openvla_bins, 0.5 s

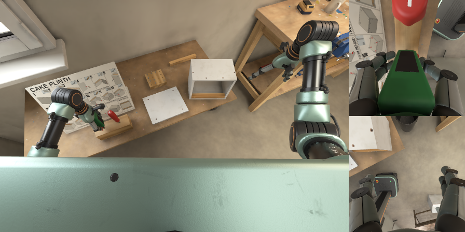R 431 -177 663, 0 31 95, 100 -1 0, 126, tips 0 -79 143, 12 78 144, -12 78 145. L -383 34 734, 0 42 91, 39 84 -39, 48, tips 0 33 145, 12 -32 147, -12 -32 147. Base. Camera 820, 0 -42 -91

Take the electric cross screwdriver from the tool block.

128 128 128 128 128 128 255 128 128 128 128 128 128 128 128 128 128 129 130 128 128 128 98 128 128 128 128 128 128 128 128 128 128 128 128
